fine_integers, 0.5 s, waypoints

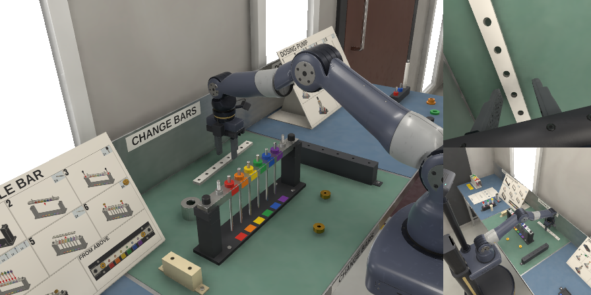R 713 -66 40, 0 0 -100, -100 -6 0, 46. Base. Camera -71 863 712, 58 -67 -47, -77 -63 -6
71281,-6632,4015,22840,-21561,59,4594,0,0,0

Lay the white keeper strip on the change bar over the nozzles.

72257,-6738,3730,22888,-21587,93,4594,-2,0,0
